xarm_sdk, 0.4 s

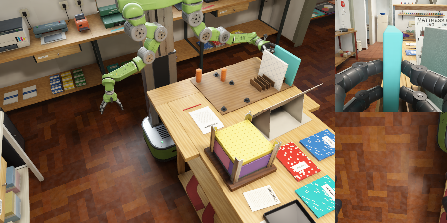R 128 -473 806, 2 -14 -99, 0 99 -14, 126, tips 18 -74 147, 18 74 147, -18 74 147, -18 -74 147. L 337 746 1028, 100 4 0, 4 -100 0, 17, tips 18 17 146, 18 -16 145, -18 -16 145, -18 16 145. Base. Camera 1530 -565 2070, -67 25 -70, 40 92 -6
right.set_servo_cartesian([127.8, -472.6, 806.4, -172.2, 1.4, -179.8])
right.set_gripper_position(850)
right.move_thumb(18.4, -73.9, 146.6)
right.move_index(18.4, 73.7, 146.7)
right.move_middle(-18.4, 73.7, 146.7)
right.move_ring(-18.4, -73.7, 146.7)
left.set_servo_cartesian([336.7, 745.9, 1027.5, -171.8, -89.8, -5.9])
left.set_gripper_position(112)
left.move_thumb(18.2, 16.6, 145.6)
left.move_index(18.4, -16.1, 145.0)
left.move_middle(-18.4, -16.1, 145.4)
left.move_ring(-18.4, 16.4, 145.4)
base.move(0.0, 0.0, 0.0)

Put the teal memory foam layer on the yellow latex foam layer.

right.set_servo_cartesian([127.9, -472.5, 806.4, -172.2, 1.4, -179.8])
right.move_thumb(18.4, -73.8, 146.7)
right.move_index(18.4, 73.6, 146.7)
right.move_middle(-18.4, 73.6, 146.7)
right.move_ring(-18.4, -73.6, 146.7)
left.set_servo_cartesian([336.8, 745.7, 1049.2, -169.4, -89.8, -8.3])
left.set_gripper_position(7)
left.move_thumb(18.2, 10.3, 143.6)
left.move_index(18.4, -6.7, 141.6)
left.move_middle(-18.4, -6.4, 141.8)
left.move_ring(-18.4, 6.4, 141.7)
base.move(0.0, -0.1, 0.0)
